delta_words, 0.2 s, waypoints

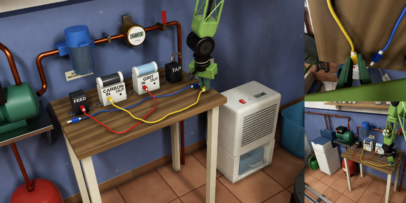R 186 677 1199, 12 98 18, -84 0 54, 15. Base. Camera 1407, -4 51 86, 100 8 0

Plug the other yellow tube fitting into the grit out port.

R left 12 up 22 near 2 ccw 7 close 15 B500500500
